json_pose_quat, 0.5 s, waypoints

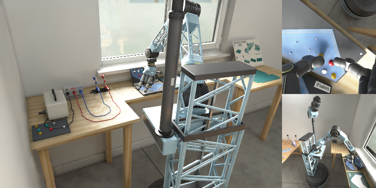R 687 -2 36, -3 4 -100, -67 74 5, 20, tips 0 -23 158, 30 122 159, 0 20 160, -30 122 159. Base. Camera -785 579 773, 84 -29 -46, -31 -95 3
{"arm": {"position": [0.687, -0.002, 0.036], "rotation": [0.006, 0.358, -0.934, -0.026], "gripper": 0.020, "thumb": [0.000, -0.023, 0.158], "index": [0.030, 0.122, 0.159], "middle": [0.000, 0.020, 0.160], "ring": [-0.030, 0.122, 0.159]}, "base": [0.000, 0.000, 0.000]}

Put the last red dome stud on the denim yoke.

{"arm": {"position": [0.687, -0.001, 0.042], "rotation": [0.009, 0.358, -0.933, -0.031], "index": [0.030, 0.126, 0.156], "ring": [-0.030, 0.126, 0.156]}, "base": [0.000, 0.000, 0.001]}
